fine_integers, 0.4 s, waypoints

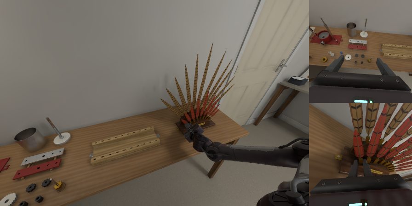R 566 -438 63, 86 -33 -39, 0 -77 64, 15. L 388 418 326, 71 0 -71, 0 -100 0, 100. Base. Head -20 35. Camera 136 -30 646, 76 -28 -58, -34 -94 0
56575,-43840,6290,21693,4459,12367,1507,38766,41776,32644,29002,55,12053,10033,0,0,0,-3485,6174

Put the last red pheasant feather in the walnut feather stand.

51931,-43143,8958,22641,3652,13397,2607,38708,41780,32666,28995,60,12057,10033,-2,-6,1,-3483,6174
